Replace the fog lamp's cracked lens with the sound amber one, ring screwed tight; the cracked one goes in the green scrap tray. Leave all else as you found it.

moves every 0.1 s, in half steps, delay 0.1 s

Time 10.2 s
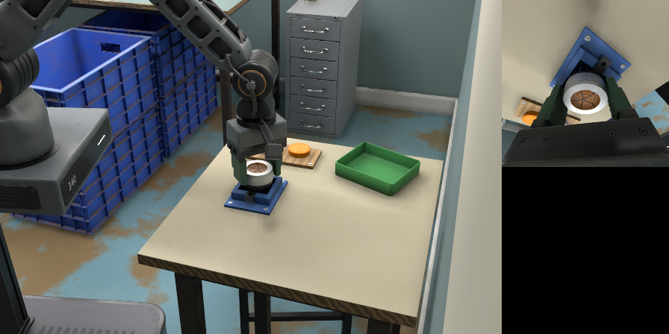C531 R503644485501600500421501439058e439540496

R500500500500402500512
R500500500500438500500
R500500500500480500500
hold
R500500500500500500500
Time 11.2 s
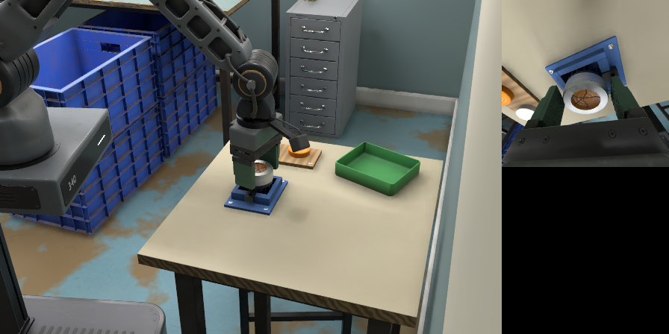C531 R503644485501600500429500430070e439540496

R500500500500606500500
R500498498500606500500
R500498498500606500500
R500500500500606502500
R500500502500606502500
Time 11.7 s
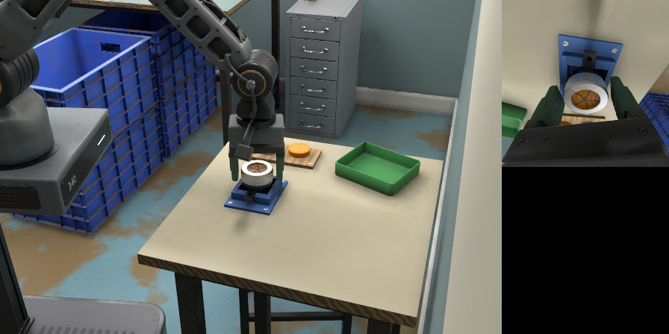C531 R503644485500600500406500534070e438540496

R500500500498606500500
R500500500498606500500
R500500500500606500500
R500500500500606500500
R500500500500606500500
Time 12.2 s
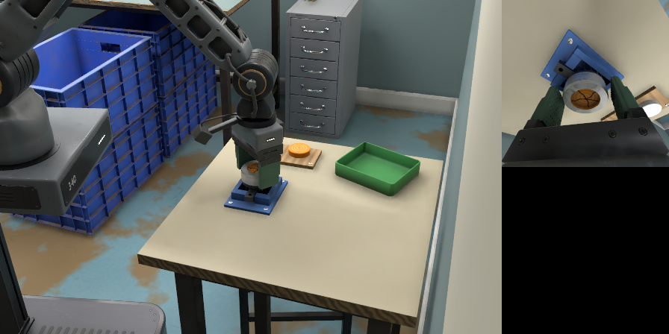C531 R503644485501600500471500596070e438540496

R500500500500606500500
R500500500500606500500
R500500500500606500500
R500500500500606500500
R500500500500608500500
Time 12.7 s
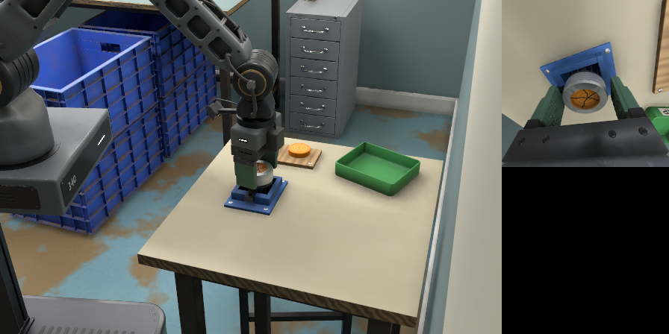C531 R503644485501600500567500574070e438540496

R500500500500606500500
R500500500500606500500
R500500500500606500500
R500500500500606500500
R500500500500604500500
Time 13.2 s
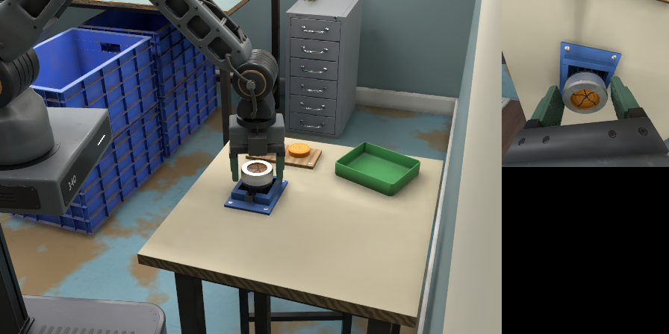C531 R503644485501600500598499481070e438540496

R500500500500606500500
R500500500500606502500
R500500500500606502500
R500500500498606500500
R500500500498598500500
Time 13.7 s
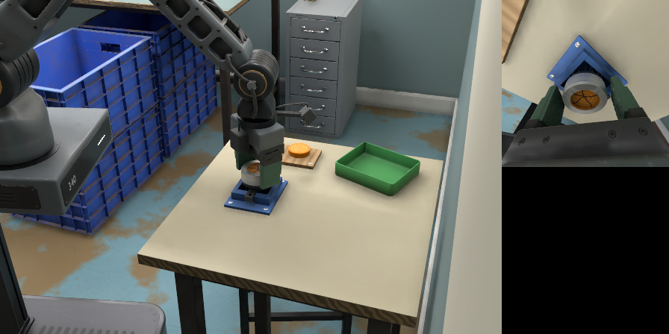C531 R503644485501600500535500406070e439540496

R500500500500560500500
R500500500500522500500
hold
R500500500500498500460
R500500500500498500460
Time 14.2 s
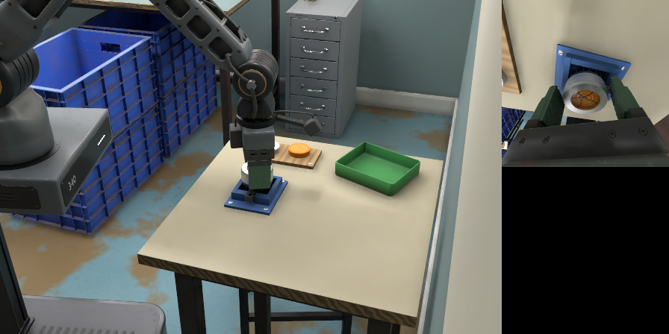C531 R503644485501600500508500400070e439540496

R500500500500500500460
hold
R500500500500500500460
R500500500500500500490
R500500500500500500490
R500500500500500500490
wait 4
R500500500500454500500
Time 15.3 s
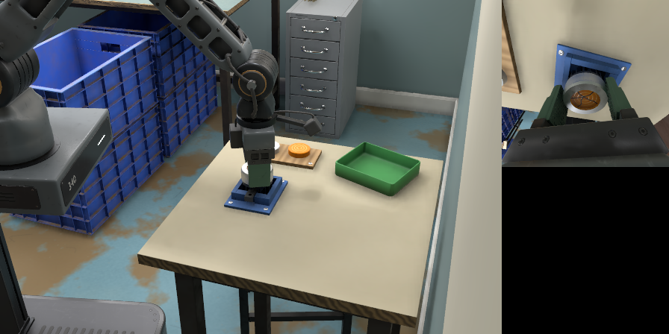C531 R503644485501600500508500400057e439540496

R500500500500408500500
R500500500500396500500
R500500500500396500500
R500500500502394500500
R500500498502394500500
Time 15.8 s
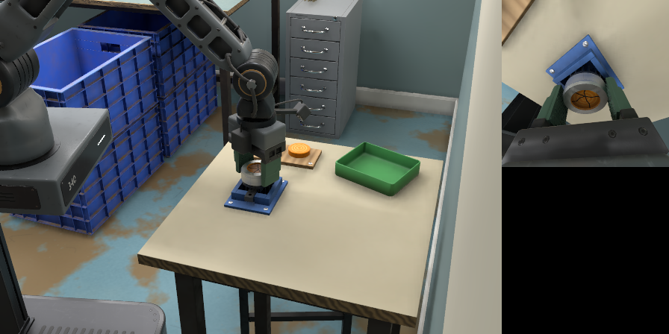C531 R503644485501600500581499441057e439540496

R500500498500392500500
R500500500500392500500
R500500500500394500500
R500500500502394500500
R500500500502394500500
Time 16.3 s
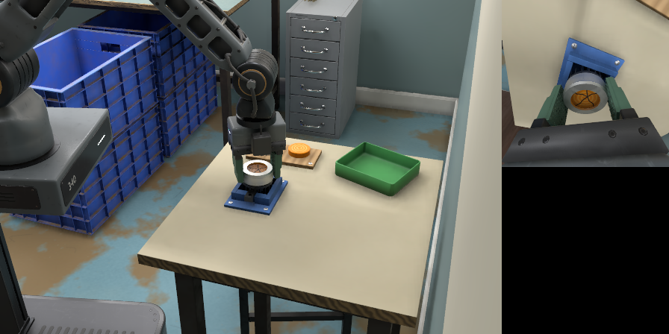C531 R503644485501600500592499539057e438540496

R500500500500394500500
R500500500500394500500
R502500500500392500500
R502500500500392500500
R500500500500392500500
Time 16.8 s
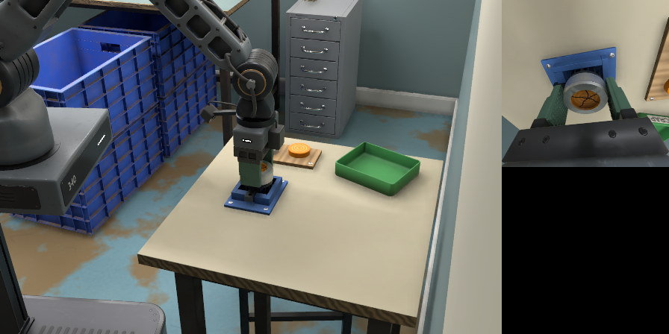C531 R503644485501600500514500599057e438540496

R500500500502394500500
R500500500502394500500
R500500500500394500500
R500500500500392500500
R500500500500392500500
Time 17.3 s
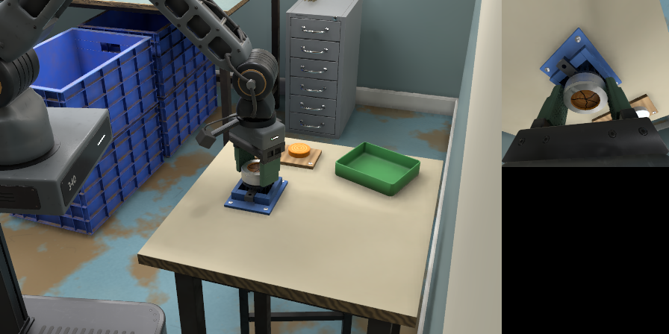C531 R503644485501600500423501563057e438540496

R500500500500394500500
R500500500500396500500
R500500500500392500500
R500500500500394500500
R500500500500396500500
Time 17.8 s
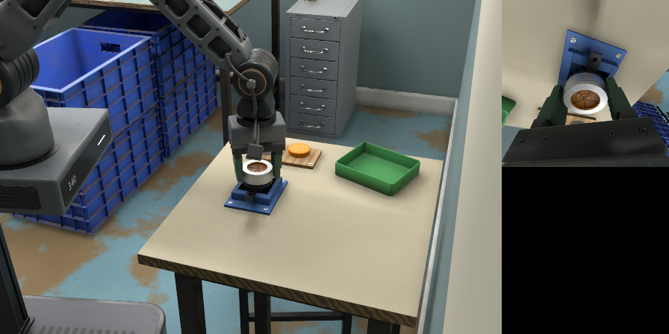C531 R503644485501600500406501466057e438540496

R500500500500394500500
R500500500500402500513
R500500500500440500500
R500500500500480500500
hold
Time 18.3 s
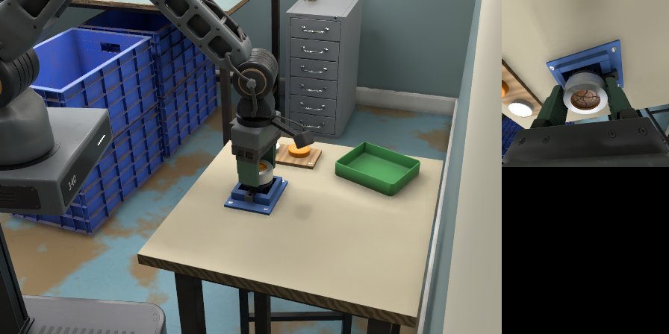C531 R503644485501600500457500410066e438540496

R500500500500508500500
R500500500500546500500
R500500500500588500500
R500500500500606500500
R500500500500608500500
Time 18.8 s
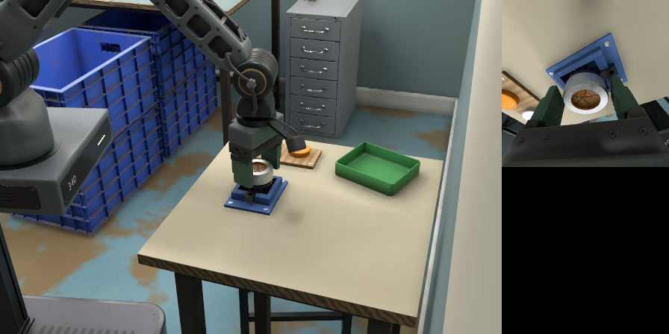C531 R503644485501600500422500438070e438540496

R500500500500606500500
R500500500500608500500
R500500500500606500500
R500498500500608500500
R500498500500608502500
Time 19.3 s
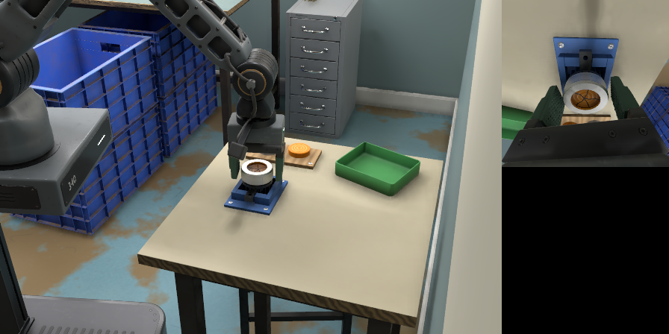C531 R503644485501600500406501535070e438539496

R500500500500608502500
R500502500498608500500
R500500500498608500500
R500500500500606500500
R500500500500606500500
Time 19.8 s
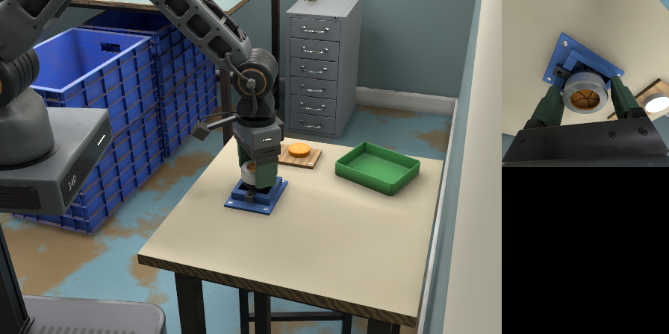C531 R503644485501600500483501599070e438540496

R500500500500608500500
R500500500500610500500
R500500498500610500500
R500500500500608500500
R500500500500608500500
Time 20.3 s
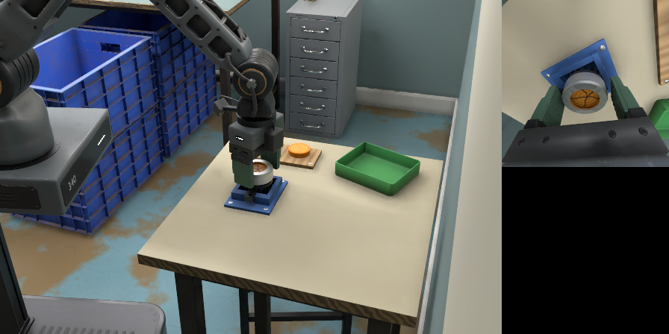C531 R503644485501600500577500564070e438540496

R500500500500608500500
R500500500500606500500
R500500500500606500500
R500500500500608500500
R500500500500600500500
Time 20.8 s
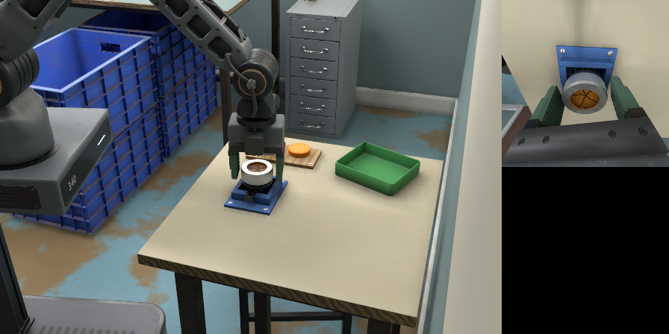C531 R503644485501600500594499467070e438540496

R500500500500562500500
hold
hold
R500500500500500500460
R500500500500500500460
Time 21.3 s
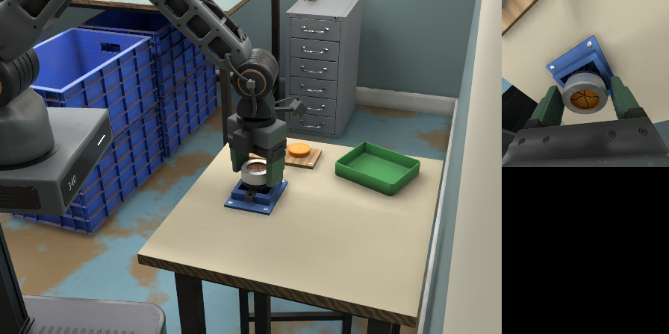C531 R503644485501600500575500434070e438540496

R500500500500500500460
hold
R500500500500500500460
R500500500500500500490
R500500500500500500490
R500500500500500500490
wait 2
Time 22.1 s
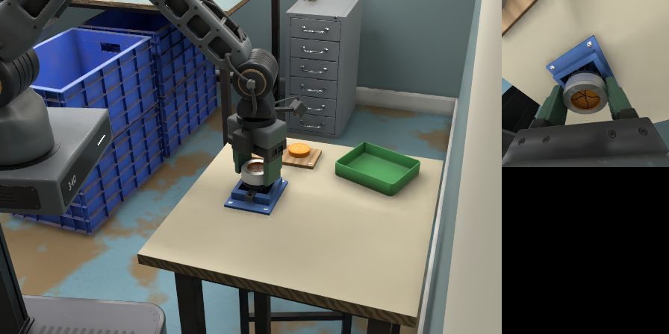C531 R503644485501600500575499434058e438540496

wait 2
R500498500500454500500
R500498500500406500500
R500498500500392500500
R500498500500394500500
R500498500500394500500
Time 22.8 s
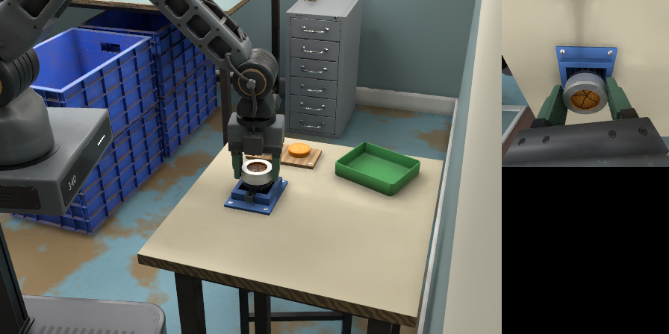C531 R503644485501600500600499505058e438540496

R500498498500394500500
R500498498500394500500
R500498500500390500500
R500498500500390500500
R500500500502394500500
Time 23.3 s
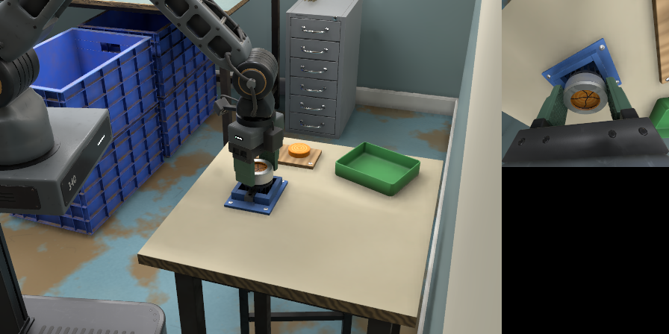C531 R503644485501600500547500589058e438539496

R502500500502392500500
R502498500500392500500
R500498500500394498500
R500500500500394498500
R500500500500392500500
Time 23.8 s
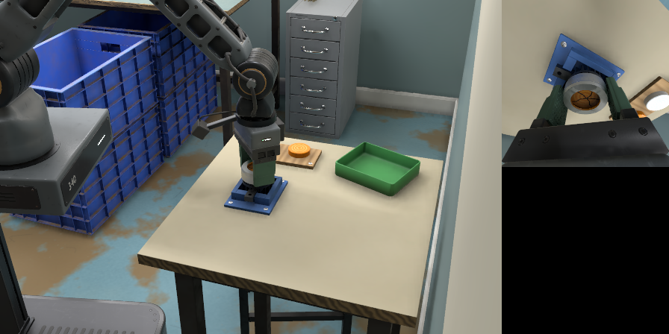C531 R503644485501600500448501585058e438539496

R502498500500392500500
R500498500502394500500
R500498500500392500500
R500498500500392500500
R500498500500394500500
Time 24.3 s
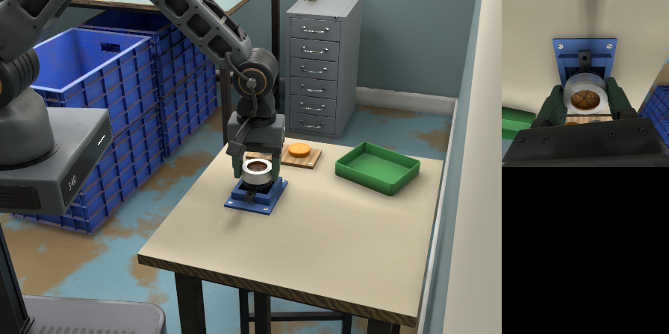C531 R503643485500600500400500498058e438539496

R500500500502392500500
R500498500502390500500
R500498500500392500500
R500498500500402498500
R500494500500438500500
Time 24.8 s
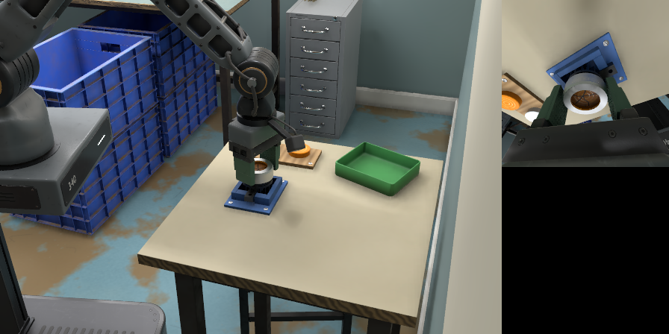C531 R503643485501600500449500414058e438539496

R498488500
hold
R500498500
hold
hold
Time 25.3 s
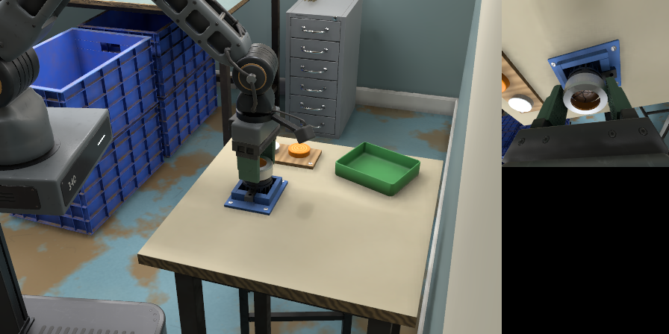C531 R503642485500600499457500410058e437539496

R504476499
R513456494
R542466483502502500500
R572488472
R581514468500504500500
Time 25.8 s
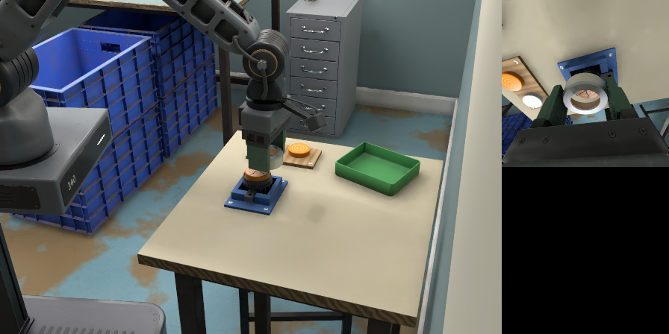C531 R512635481500600500456500410058e440542494

R574528471
R555546479
R533558488
R515556495
R505546497
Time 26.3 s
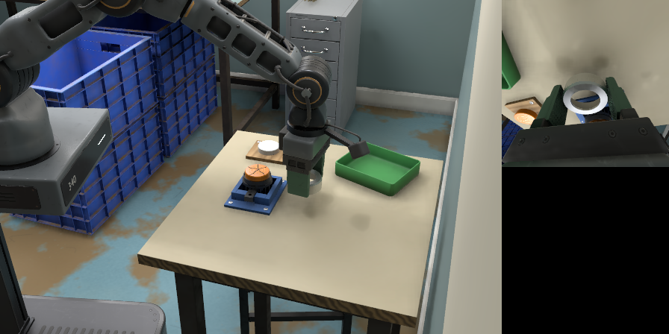C531 R525649476500600500455500411058e452557491

R502534500
R500522500
R500512500
hold
hold
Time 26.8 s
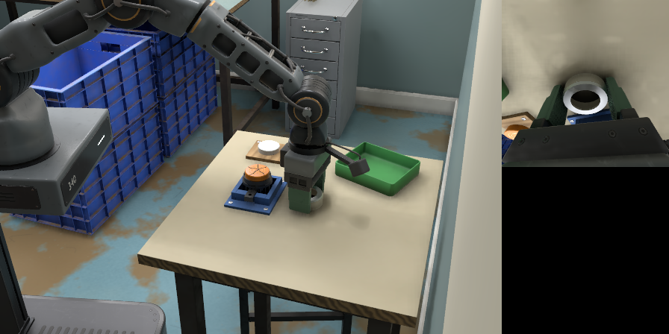C531 R525653476501600500455500411058e453560491

R500500500500500500518
hold
hold
hold
hold
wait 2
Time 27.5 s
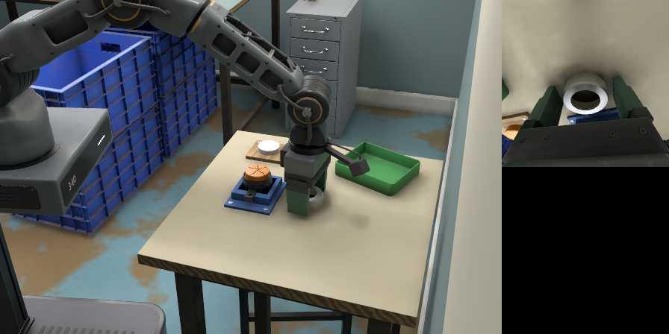C531 R525653476501600500455500411076e453560491

hold
R500490500
R500480500
R500470500
R498466500498500498500
R491456503492502488500
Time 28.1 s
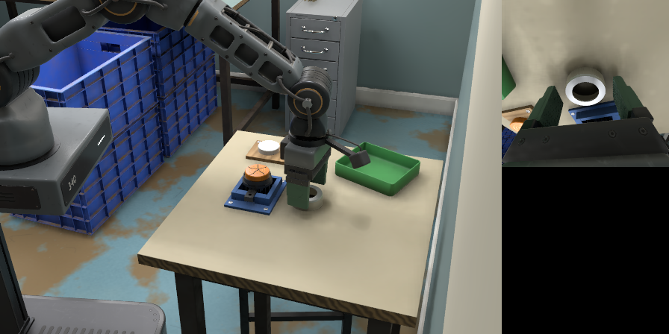C531 R525647476502600499455500411076e451556491

R485448505486502477486
R481448507485502471500
R477458506485502471500
R472472509483504471500
R470486511481504472500
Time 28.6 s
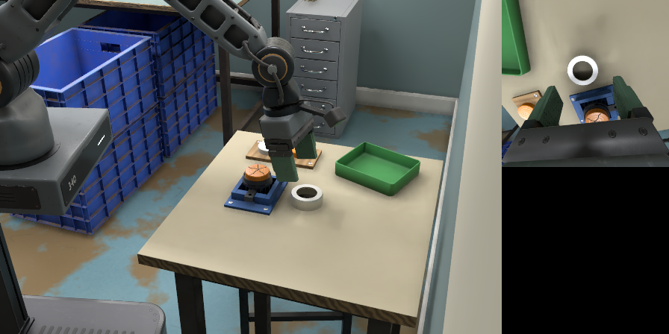C531 R520635478527595485452500412067e437539496

R468492508483502472500
R470494509485502473500
R472494507486502477500
R478496508489502482500
R482496507491502484500
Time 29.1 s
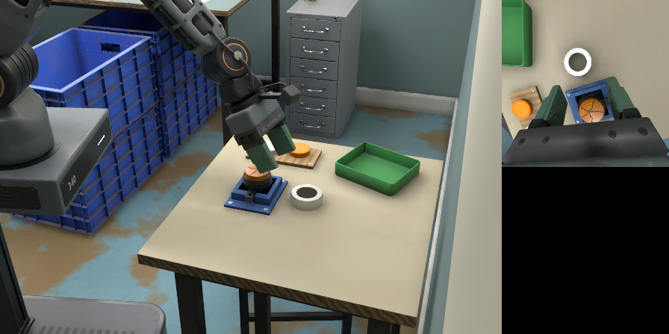C531 R512633481548584472451499413062e428531501

R482496507491502482500
R478496508489502480500
R478494508489502480500
R487494506493500484500
R495496503
